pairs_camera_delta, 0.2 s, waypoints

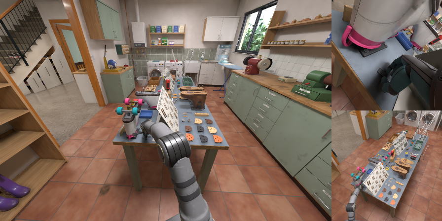R -146 198 808, -6 87 49, -17 -50 85, 5, tips 14 26 90, 15 51 91, 5 37 63. Base. Head -22 31. Camera 581, 0 -86 -51

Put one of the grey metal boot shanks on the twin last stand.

position x=+0 y=+3 z=+0 rotation rx=-0.3 ry=+0.1 rz=-0.1 grip=-4 thumb thumb_x=+1 thumb_y=+3 thumb_z=-1 index index_x=+1 index_y=-4 index_z=-1 middle middle_x=+0 middle_y=+0 middle_z=-3
